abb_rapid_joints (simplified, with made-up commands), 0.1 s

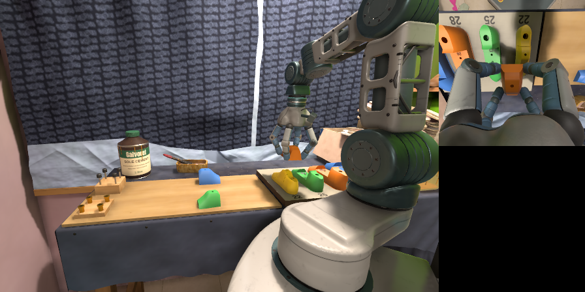R joints 120 -75 -1 114 -1 66 -40, 195 -364 126, 1 0 -100, 100 -8 1, 59, tips 0 -40 157, 40 0 157, 0 38 157, -38 0 157. Torso joints 446. Base. Camera 55 339 324, 51 -82 -25, -85 -53 1
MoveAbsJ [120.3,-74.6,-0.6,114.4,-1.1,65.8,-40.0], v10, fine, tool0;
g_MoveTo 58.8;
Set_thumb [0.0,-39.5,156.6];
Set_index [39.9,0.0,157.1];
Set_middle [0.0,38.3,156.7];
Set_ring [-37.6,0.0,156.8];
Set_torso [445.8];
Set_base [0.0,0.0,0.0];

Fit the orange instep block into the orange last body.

MoveAbsJ [124.0,-69.3,0.6,112.9,-0.6,66.1,-49.4], v300, fine, tool0;
g_MoveTo 43.9;
Set_thumb [0.0,-26.0,152.3];
Set_index [18.1,0.0,149.6];
Set_middle [0.0,18.9,149.9];
Set_ring [-18.2,0.0,150.0];
Set_base [0.2,0.0,0.0];
